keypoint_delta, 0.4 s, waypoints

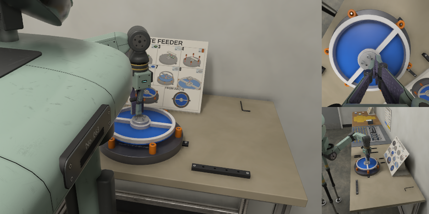R -59 481 921, 0 100 0, -51 0 86, 0. Base. Camera 589, 2 45 89, 100 -4 0

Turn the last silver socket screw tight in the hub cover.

R499496500504501496500501504 B500500500
